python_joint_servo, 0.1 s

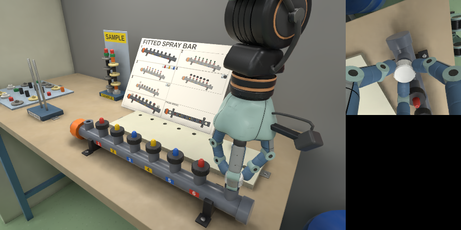R joints 27 26 107 5 42 -162, 415 -213 103, 0 1 -100, -67 74 1, 25, tips 0 -20 146, 19 11 146, -17 10 146. Torso joints 287. Base. Camera 118 -289 353, 73 52 -43, 58 -81 1
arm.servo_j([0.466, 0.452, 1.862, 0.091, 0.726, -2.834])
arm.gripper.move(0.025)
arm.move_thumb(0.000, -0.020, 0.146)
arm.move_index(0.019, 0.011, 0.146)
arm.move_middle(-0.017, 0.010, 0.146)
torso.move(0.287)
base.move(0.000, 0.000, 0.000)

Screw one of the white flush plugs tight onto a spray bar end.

arm.servo_j([0.466, 0.461, 1.864, 0.092, 0.714, -2.809])
arm.gripper.move(0.010)
arm.move_thumb(0.000, -0.012, 0.143)
arm.move_index(0.009, 0.005, 0.142)
arm.move_middle(-0.008, 0.006, 0.142)
